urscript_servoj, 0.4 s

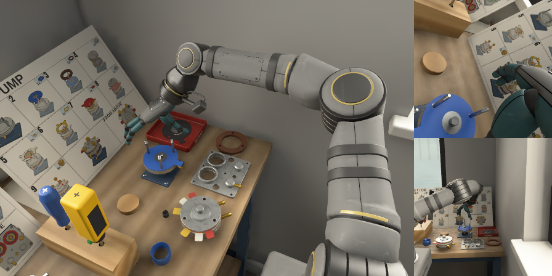R joints 84 67 78 81 -35 58 -54, 497 -234 115, -1 0 -100, 80 60 -1, 81, tips 12 -29 91, 18 108 91, 4 106 95. Torso joints 573. Base. Camera 143 204 638, 33 -64 -69, -90 -43 -3
servoj([1.4647, 1.1674, 1.3531, 1.4107, -0.6193, 1.0169, -0.9458])
rq_move(0)
set_thumb([0.012, -0.029, 0.091])
set_index([0.018, 0.108, 0.091])
set_middle([0.004, 0.106, 0.095])
set_torso([0.573])
set_base([0.000, 0.000, 0.0000])

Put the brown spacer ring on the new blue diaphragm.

servoj([1.5323, 1.1297, 1.3403, 1.4757, -0.6180, 0.9439, -0.8667])
set_thumb([0.013, -0.023, 0.097])
set_index([0.018, 0.102, 0.097])
set_middle([0.003, 0.098, 0.101])
